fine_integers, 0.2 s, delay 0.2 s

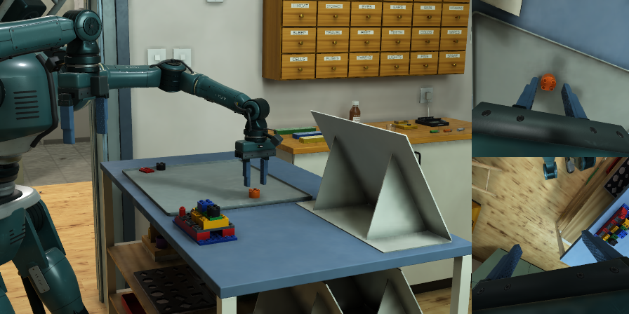R 369 -194 286, 0 0 -100, 0 100 0, 110. L 535 413 54, 0 -1 -100, -66 -75 1, 43. Base. Camera 1049 -1260 503, -32 92 -21, 95 32 0
36871,-19398,28644,4,31412,14,11000,53525,41305,5375,29274,-11113,110,4335,0,0,0

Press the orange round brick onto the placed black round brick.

36859,-19414,28634,3,31414,11,11000,53564,41556,5098,29319,-11068,123,4335,-2,-2,0
